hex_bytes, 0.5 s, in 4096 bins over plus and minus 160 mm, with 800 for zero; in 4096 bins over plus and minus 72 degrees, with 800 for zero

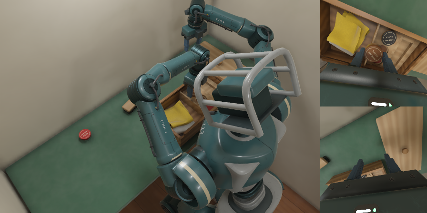R 140 850 1006, -2 100 1, 83 1 55, 61. L 133 892 761, -1 100 -1, 65 1 76, 50. Base. Camera 1013, -1 80 60, 100 2 0

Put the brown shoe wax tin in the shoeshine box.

80080080080080080071E7359869FF7FC80B808A2E800800800
